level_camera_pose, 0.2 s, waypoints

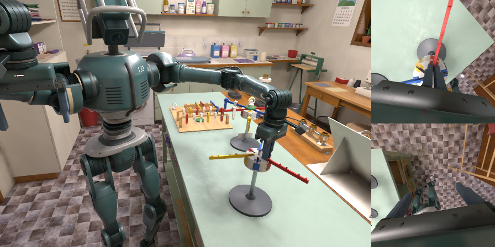R -328 221 456, 0 100 1, -93 0 -37, 110. L 293 437 662, 0 100 0, -80 -1 -60, 5. Base. Camera 1511, 1 44 90, 100 -3 0
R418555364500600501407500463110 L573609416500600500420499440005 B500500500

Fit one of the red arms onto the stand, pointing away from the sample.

L573609415500600500420499440020
